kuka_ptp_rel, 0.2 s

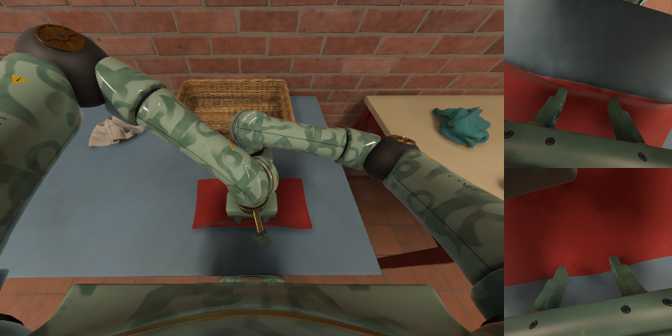R joints 75 12 -81 96 106 -118 -60, 437 2 32, -1 -1 -100, -2 100 -1, 63. L joints 109 4 -120 120 103 -71 136, 308 1 32, -1 0 -100, -1 100 0, 62. Torso joints 274. Base. Head 0 56. Camera 164 0 497, 56 0 -83, 0 -100 0

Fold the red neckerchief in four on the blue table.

R: PTP_REL {A1 -1.29, A2 -0.03, A3 -0.16, A4 -0.61, A5 -1.83, A6 0.89, A7 -1.07}
L: PTP_REL {A1 -1.39, A2 -0.39, A3 -0.94, A4 -0.74, A5 -1.71, A6 0.42, A7 0.24}
